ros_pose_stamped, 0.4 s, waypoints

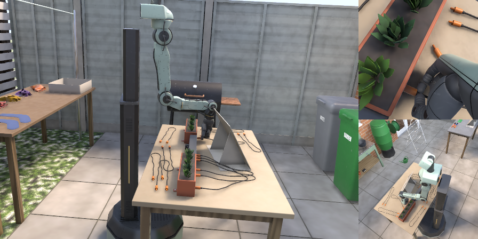R 401 16 29, -27 -54 -79, 21 77 -60, 0, tips 20 47 127, 25 66 130, 8 53 76, -13 51 67. Base. Camera -34 -1981 803, 12 95 -30, 99 -11 5
pose: {position: {x: 0.4011, y: 0.0162, z: 0.0286}, orientation: {x: -0.145, y: -0.936, z: 0.306, w: 0.098}}
gripper: {position: 0.0000}
thumb: {thumb_x: 0.0200, thumb_y: 0.0467, thumb_z: 0.1275}
index: {index_x: 0.0248, index_y: 0.0657, index_z: 0.1303}
middle: {middle_x: 0.0082, middle_y: 0.0534, middle_z: 0.0757}
ring: {ring_x: -0.0134, ring_y: 0.0512, ring_z: 0.0672}
base: {forward: 0.0000, left: 0.0000, turn_left: 0.000}

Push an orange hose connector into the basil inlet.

pose: {position: {x: 0.3881, y: 0.0142, z: 0.0256}, orientation: {x: -0.138, y: -0.936, z: 0.307, w: 0.102}}
thumb: {thumb_x: 0.0261, thumb_y: 0.0677, thumb_z: 0.1144}
index: {index_x: 0.0298, index_y: 0.0441, index_z: 0.1156}
middle: {middle_x: 0.0082, middle_y: 0.0534, middle_z: 0.0764}
ring: {ring_x: -0.0133, ring_y: 0.0513, ring_z: 0.0671}
base: {forward: -0.0003, left: 0.0000, turn_left: 0.000}
